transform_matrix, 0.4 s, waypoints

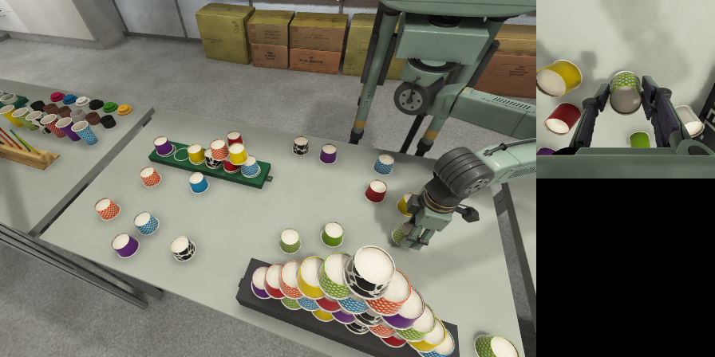R 645 32 886, 0 0 -100, 100 -1 0, 51. Base. Camera 1037 -183 1517, -57 -25 -78, -33 94 -7
matrix: 0.009 1.000 0.004 0.645 1.000 -0.009 0.000 0.032 0.000 0.004 -1.000 0.886; gripper: 0.051
base: 0.000 0.000 0.000

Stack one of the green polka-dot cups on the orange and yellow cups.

matrix: 0.010 1.000 0.002 0.616 1.000 -0.010 -0.002 -0.109 -0.002 0.002 -1.000 0.922; gripper: 0.050
